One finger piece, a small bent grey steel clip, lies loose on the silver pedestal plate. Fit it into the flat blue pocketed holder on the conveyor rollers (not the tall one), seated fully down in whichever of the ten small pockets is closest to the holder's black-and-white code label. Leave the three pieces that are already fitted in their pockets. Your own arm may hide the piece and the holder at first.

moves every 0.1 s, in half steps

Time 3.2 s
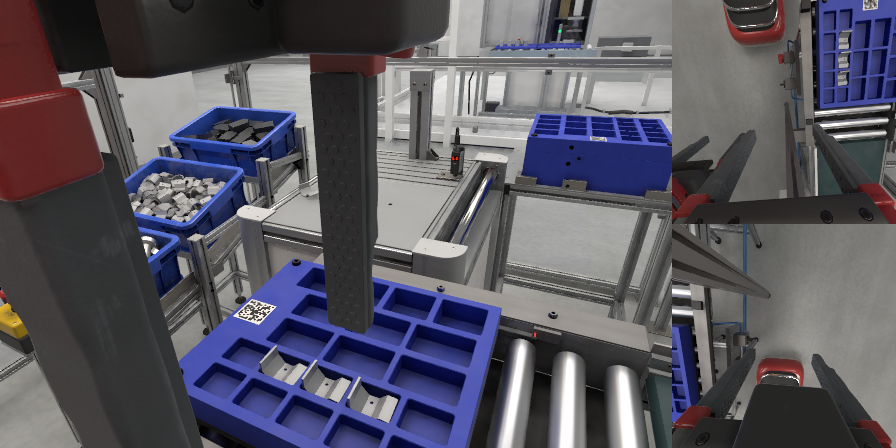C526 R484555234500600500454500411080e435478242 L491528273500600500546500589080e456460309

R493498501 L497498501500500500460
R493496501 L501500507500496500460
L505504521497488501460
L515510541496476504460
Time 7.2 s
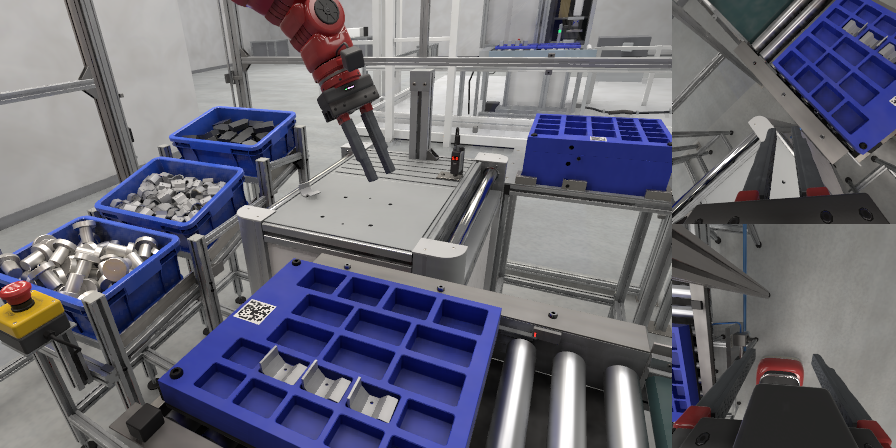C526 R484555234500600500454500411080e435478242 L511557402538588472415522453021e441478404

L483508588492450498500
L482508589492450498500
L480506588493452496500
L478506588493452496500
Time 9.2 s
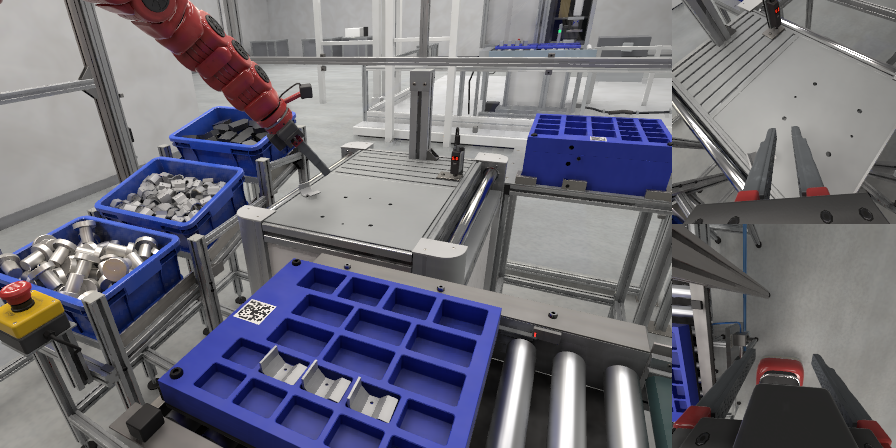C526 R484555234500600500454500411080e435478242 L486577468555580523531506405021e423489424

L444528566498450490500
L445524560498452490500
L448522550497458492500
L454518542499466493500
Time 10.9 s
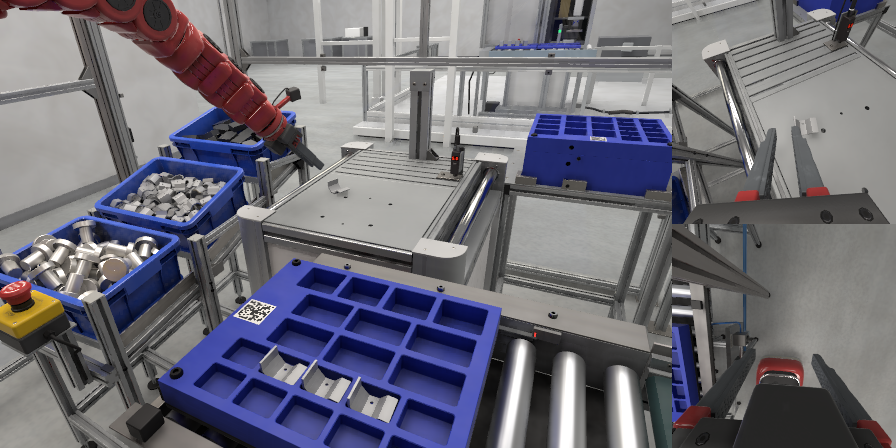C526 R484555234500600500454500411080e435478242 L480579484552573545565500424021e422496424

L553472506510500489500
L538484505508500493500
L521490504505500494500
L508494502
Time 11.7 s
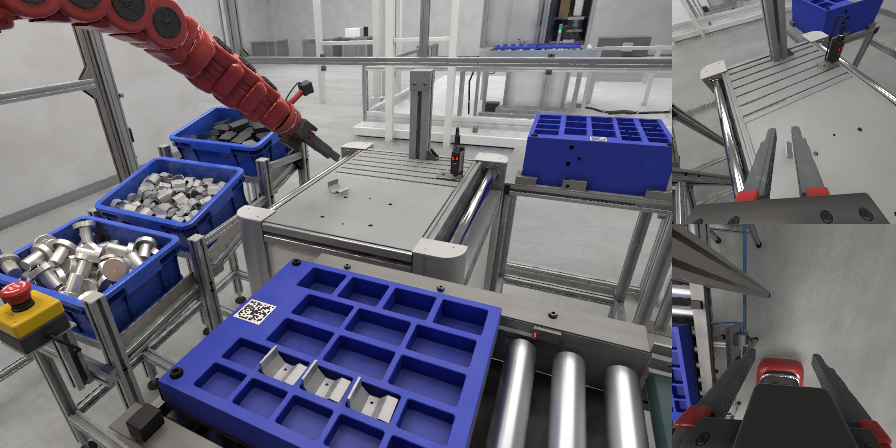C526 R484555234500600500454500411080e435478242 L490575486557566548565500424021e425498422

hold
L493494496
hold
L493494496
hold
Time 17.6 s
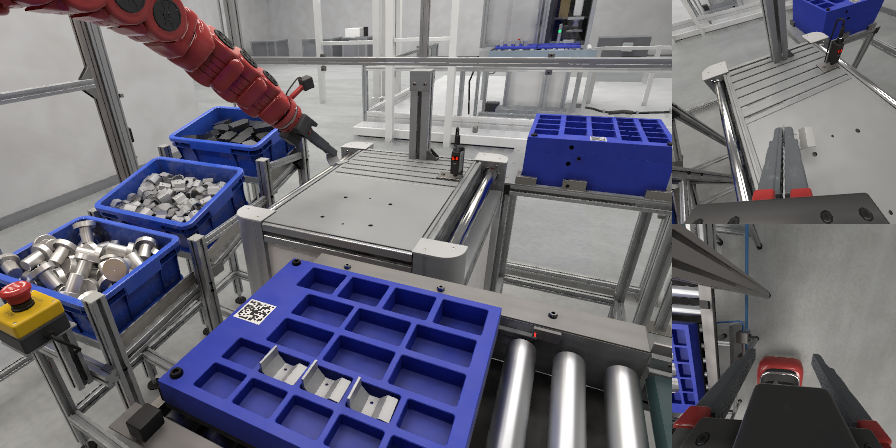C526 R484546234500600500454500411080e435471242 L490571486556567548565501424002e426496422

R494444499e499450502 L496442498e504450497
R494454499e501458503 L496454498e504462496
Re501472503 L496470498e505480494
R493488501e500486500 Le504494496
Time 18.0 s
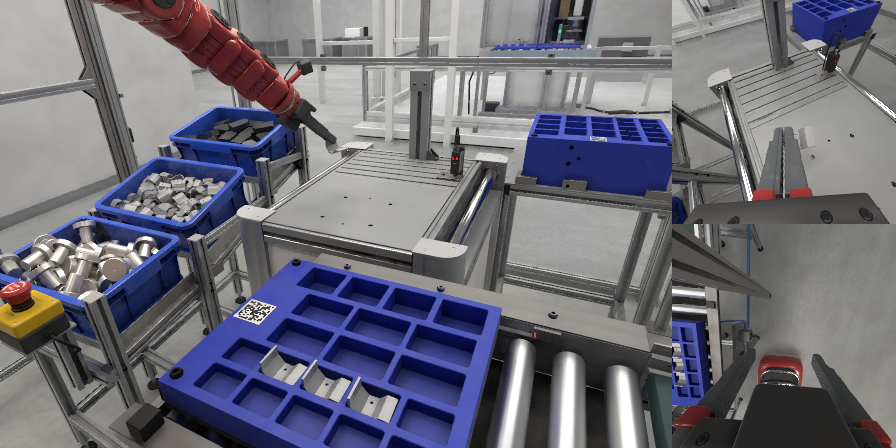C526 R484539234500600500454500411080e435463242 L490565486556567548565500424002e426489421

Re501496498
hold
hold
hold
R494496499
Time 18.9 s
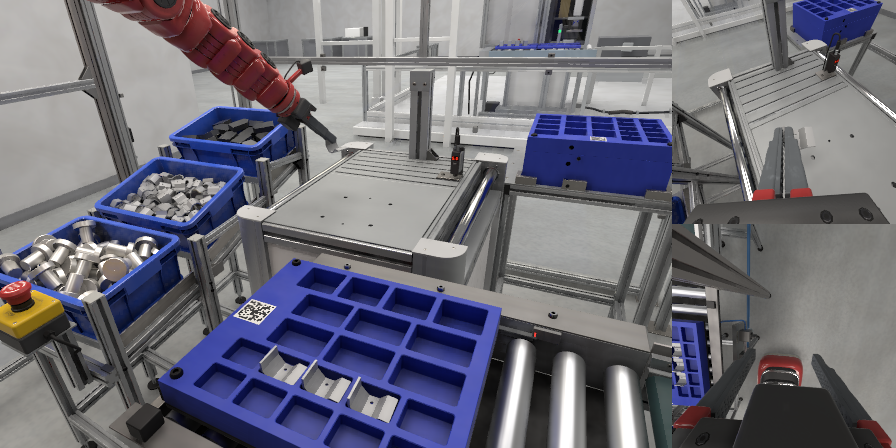C526 R484539234500600500454500411080e435463242 L490565486556567548565501424002e426489421

L524510488508498493500
L549522473516494486500
L577528454523490480500
L590526433529486474500
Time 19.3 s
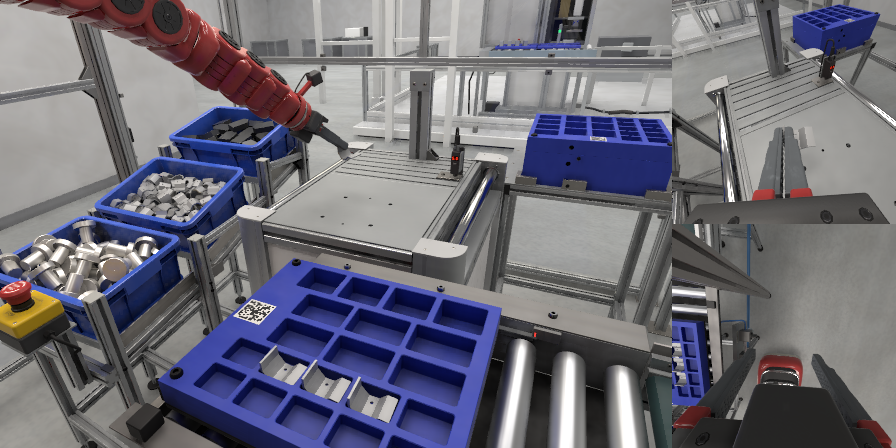C526 R484539234500600500454500411080e435463242 L499569482559559556567502426002e428497416

L592518410532482471500e537640373
L576508393532480471500e531636359
L559496379529478474500e524622351
L535490372524476479500
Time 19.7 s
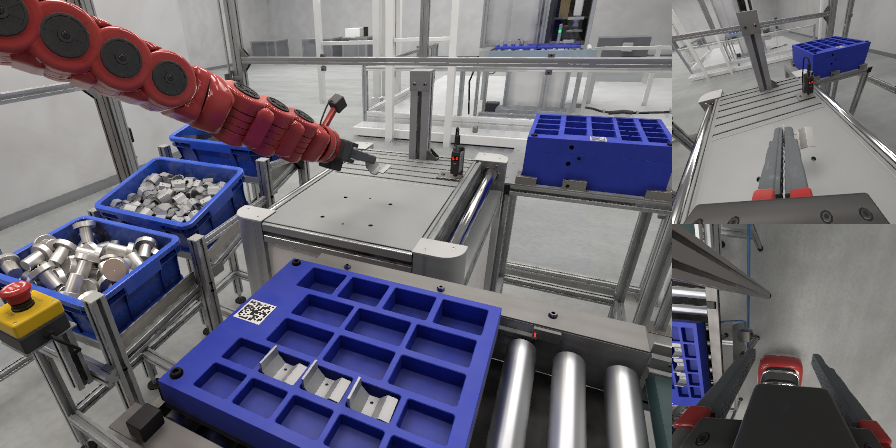C526 R484539234500600500454500411080e435462242 L511571467560543568574504433002e434517396

L517488365518476482500
L499490360513478487500
L486490359510480489500
L477492359506480492500
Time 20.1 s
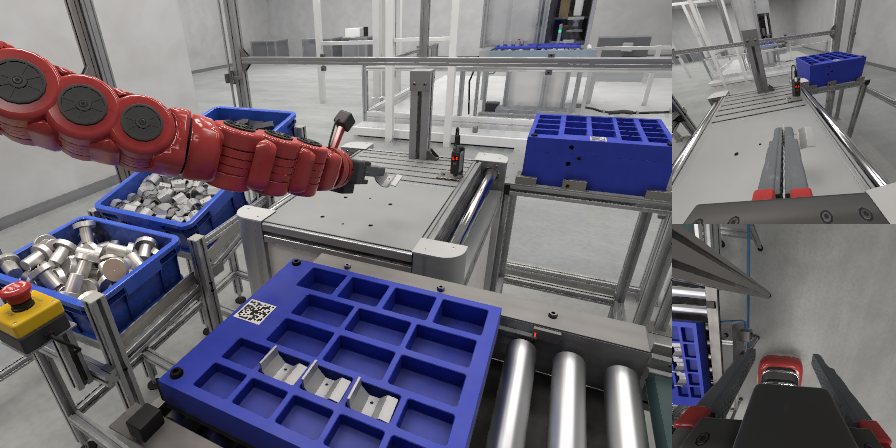C526 R484539234500600500454500411080e435462242 L513570442554532578582502442002e434529372

L467494360503482495500
L461494359501484498500
L452496364497484501500
L448498364496486503500
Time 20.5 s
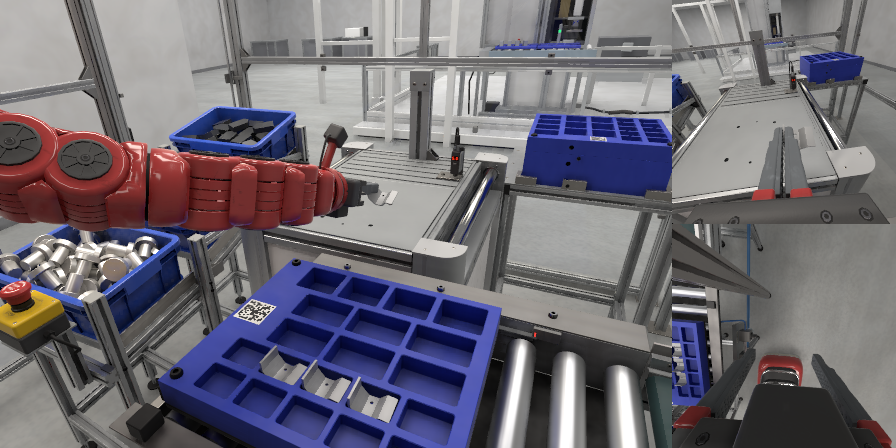C526 R484539234500600500454500411080e435462242 L507570420548533581586501449002e432534346

L445498365495486502500
L440500367492488503500
L436498369491490504500
L432500372488492505500e450486381
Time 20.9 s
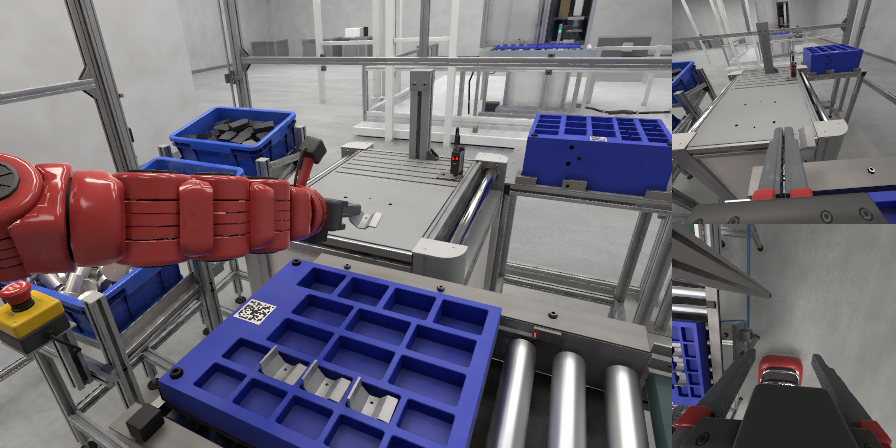C526 R484539234500600500454500411080e435462242 L498570398543538582589500454002e426532323

L428502372487492507500e442492392
L423498376487494507500e435494402
L419500376486494506500e427496409
L418502378485496508500e422496420
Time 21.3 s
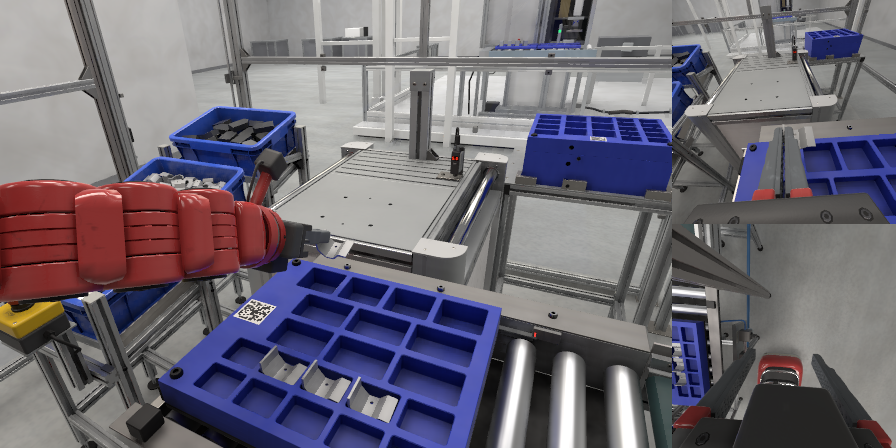C526 R484539234500600500454500411080e435463242 L485571378540547579590499455002e415529305

L417504380483498507500e418498432
L413514384481498511500e413502445
L411528388479500510500e410510457
L412540400480500512500e413518472
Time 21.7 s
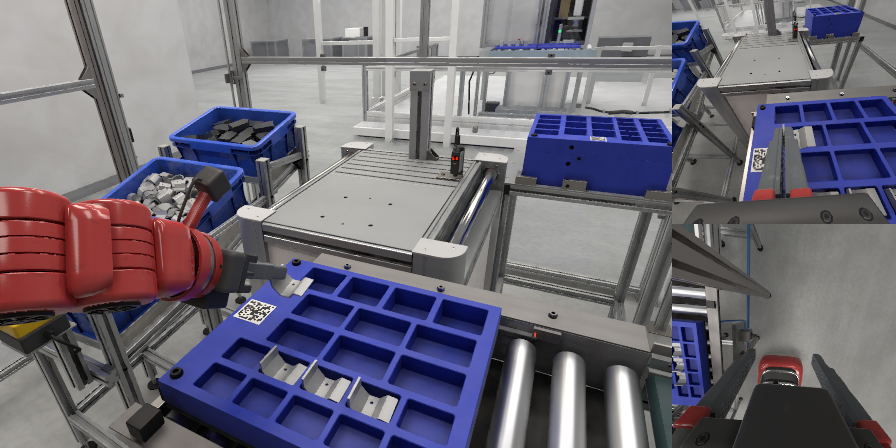C526 R484539234500600500454500411080e435462242 L471574360537557573589499455002e401528295

L418546414481502511500e424518482
L431542432484502510500e439518492
L446536448487502509500e454514497
L463524466e471510499
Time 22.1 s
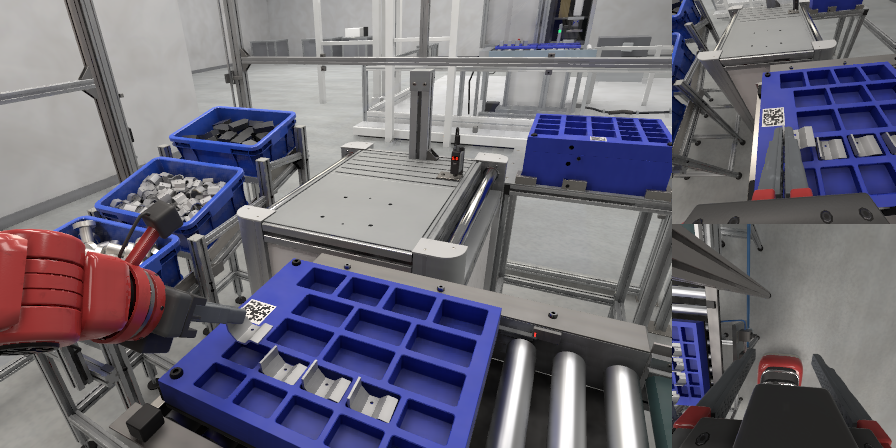C526 R484539234500600500454500411080e435462242 L460581349535566567589499454002e388531292

L480512481
hold
L495500497499498502500
L498498499
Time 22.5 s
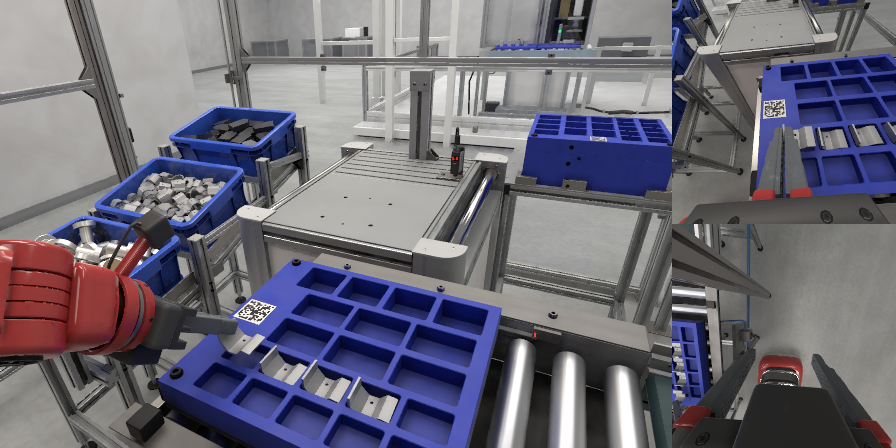C526 R484539234500600500454500411080e435463242 L459582348535566566589500454002e386531292

hold
hold
L499506502
L498516504
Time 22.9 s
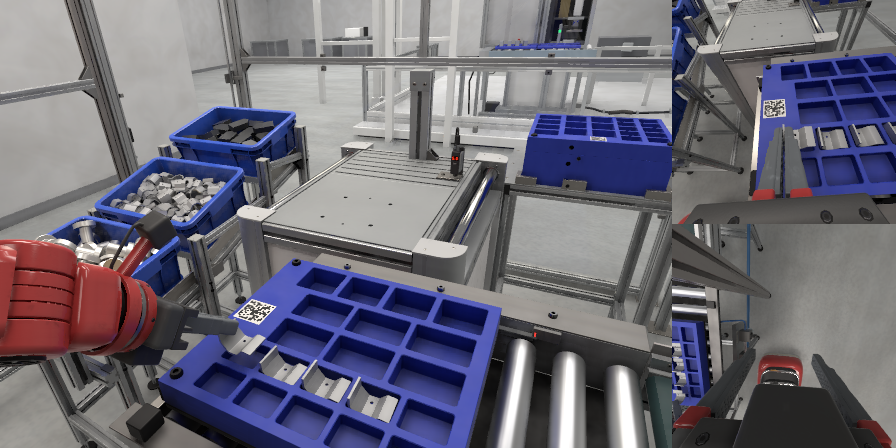C526 R484539234500600500454500411080e435463242 L459583348534567566589500454002e387531292

L498522504
L499524502
L498520499
L498518499
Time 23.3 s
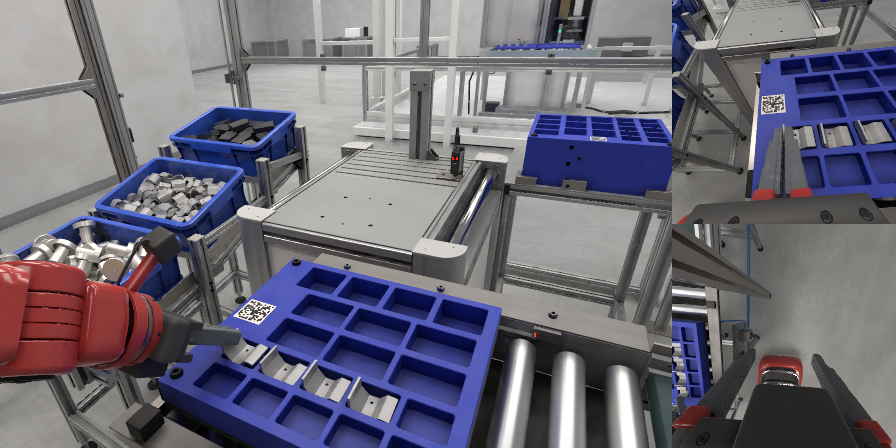C526 R484539234500600500454500411080e435463242 L459587348534567566589500454002e387534293

L497512501498500499500
hold
L497502501
hold
hold
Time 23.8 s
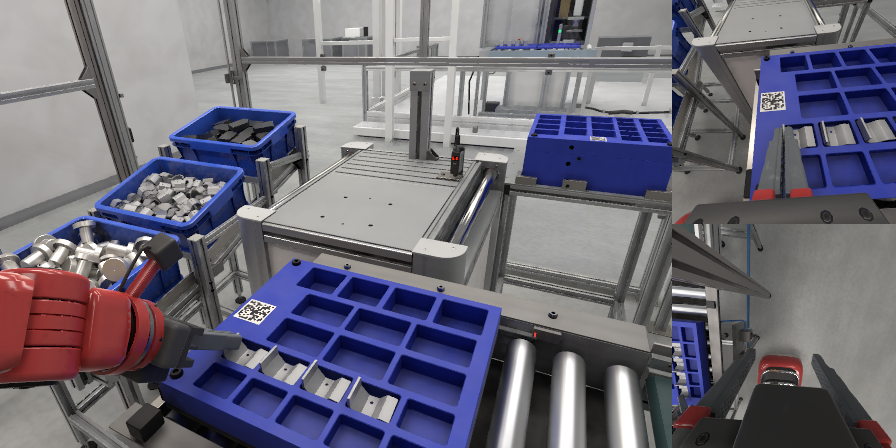C526 R484539234500600500454500411080e435463242 L459589348534567566589500454002e387535294

hold
hold
hold
L499500502
L500500504
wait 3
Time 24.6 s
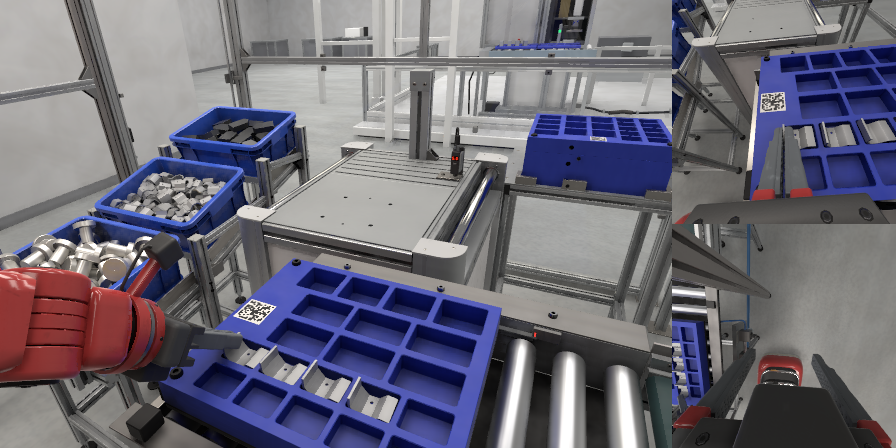C526 R484539234500600500454500411080e435463242 L459589348534567566589500454002e387535294

hold
L497500501500500500515
hold
hold
hold
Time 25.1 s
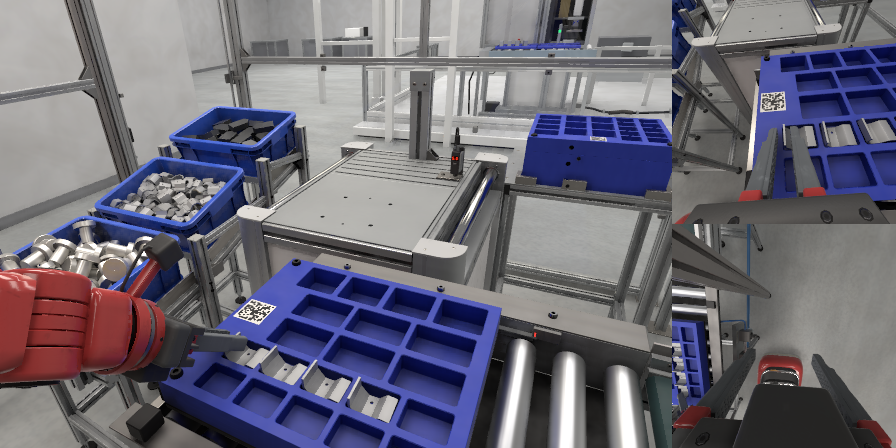C526 R484539234500600500454500411080e435463242 L459589348534567566589500454017e387535294

L500486500
L502464501
L509432500
L519402503
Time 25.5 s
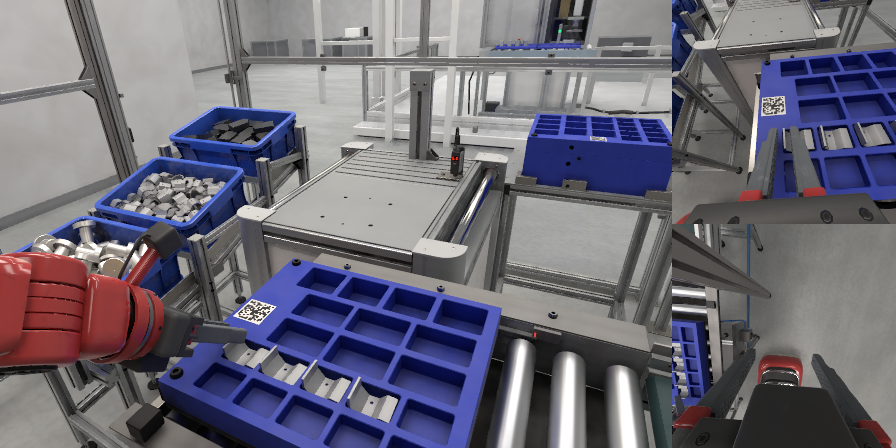C526 R484539234500600500454500411080e435463242 L460584349534567566589500454017e387533293

L530386504e538460488
L538386504
L537408503
L524442501
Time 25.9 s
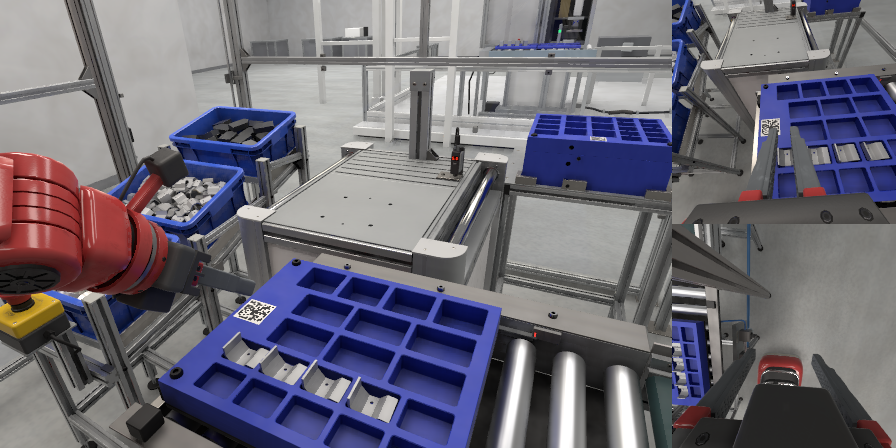C526 R484539234500600500454500411080e435463242 L465567349534567565589500454017e394526291

hold
hold
hold
hold
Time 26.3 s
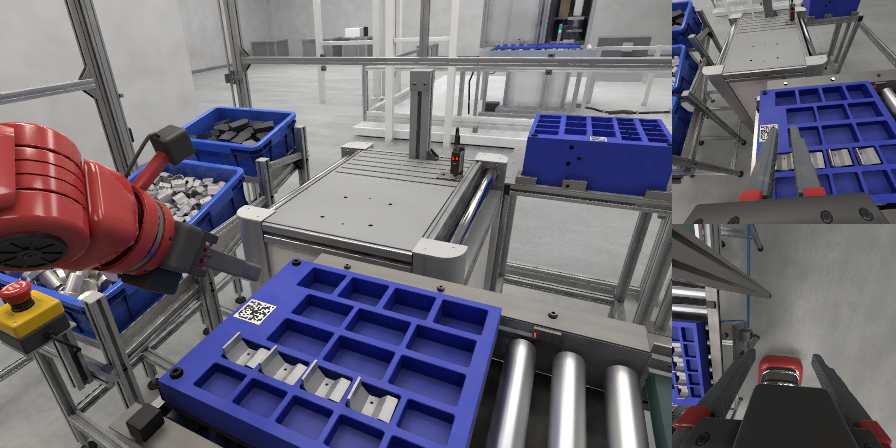C526 R484539234500600500454500411080e435462242 L467564349534567566589500454017e396525291

hold
hold
hold
hold
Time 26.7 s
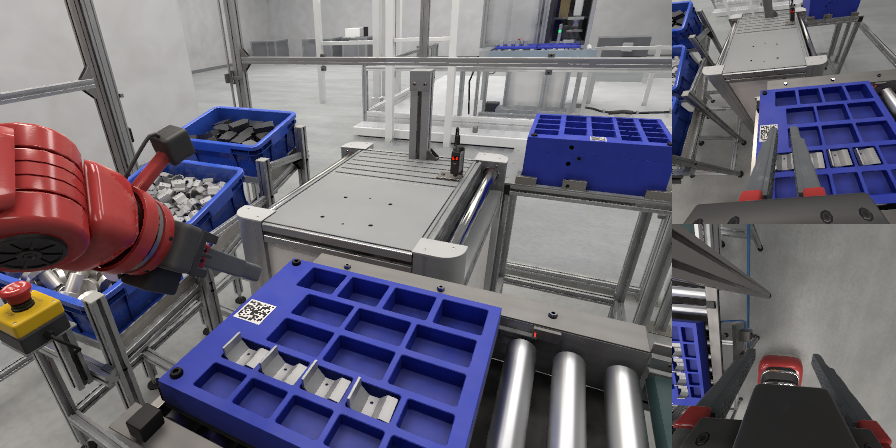C526 R484539234500600500454500411080e435463242 L467564349534567566589500454017e396525291

hold
hold
hold
hold
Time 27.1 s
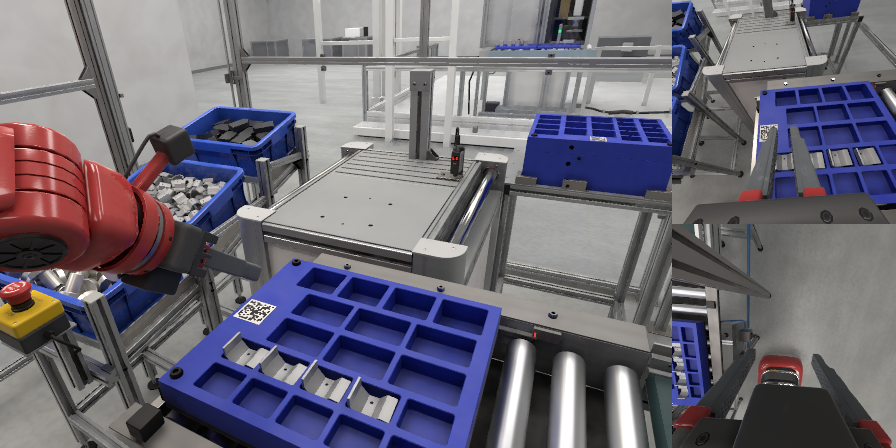C526 R484539234500600500454500411080e435463242 L467564349534567566589500454017e396525291

done
